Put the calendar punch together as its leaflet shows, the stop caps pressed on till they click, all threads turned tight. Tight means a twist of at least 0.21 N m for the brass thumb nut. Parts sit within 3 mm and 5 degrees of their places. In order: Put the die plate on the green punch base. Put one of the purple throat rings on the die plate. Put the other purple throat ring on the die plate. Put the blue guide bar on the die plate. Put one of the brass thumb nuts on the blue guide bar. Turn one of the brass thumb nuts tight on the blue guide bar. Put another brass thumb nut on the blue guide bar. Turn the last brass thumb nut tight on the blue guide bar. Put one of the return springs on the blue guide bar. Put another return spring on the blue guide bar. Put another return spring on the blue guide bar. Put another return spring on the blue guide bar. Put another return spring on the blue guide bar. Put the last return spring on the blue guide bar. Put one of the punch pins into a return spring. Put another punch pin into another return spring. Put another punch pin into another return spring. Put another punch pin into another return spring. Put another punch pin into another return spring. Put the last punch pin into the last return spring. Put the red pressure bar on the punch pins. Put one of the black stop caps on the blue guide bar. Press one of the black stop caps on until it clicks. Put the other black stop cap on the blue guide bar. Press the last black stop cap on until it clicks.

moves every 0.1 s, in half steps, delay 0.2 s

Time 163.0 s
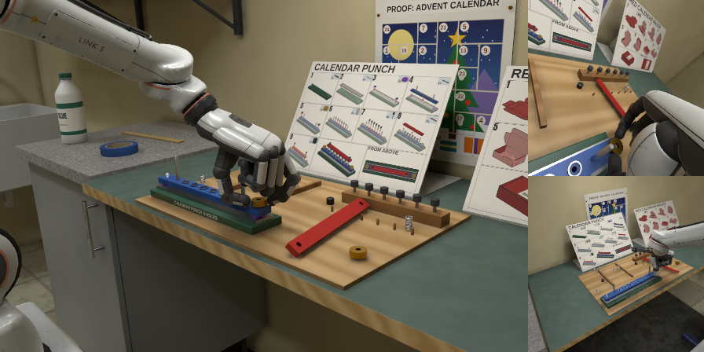C515 R495580474504600500598496483020t522537654i525594656m509563594r486559582l469558575e393482404

Ri500499501m500500506r500500504l500500504
Rm500501504r500500503l500501504
Ri500499500r500500503l501500503
Rr500500503l501500502
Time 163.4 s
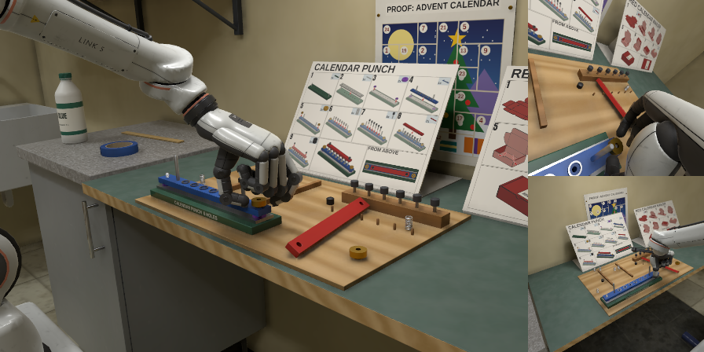C515 R495580474504600500598496483020t524538655i524596657m509562604r486557589l469556582e393482404

Rm500500501r500500503l501499502
R500498500500496500500r500500503
R500498500500482500500
R501500497500470500500
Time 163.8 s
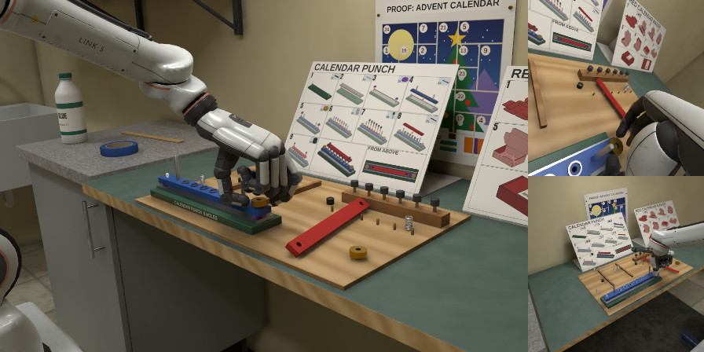C515 R495580474504600500599496484019t524538655i524595656m509562605r486557593l470555585e392482404

R501498497500466500500
R500498500501466502500
R500498500503466501500
R502500499502466499500
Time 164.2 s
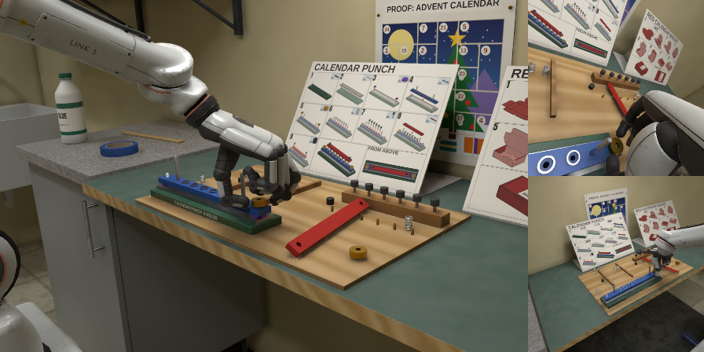C515 R495580474503600500600497509019t524538655i524595656m509562605r486557594l470555585e388482401

R499498498502466499500
R499498498502468499500
R502498499502468499500
R502500499500466500500
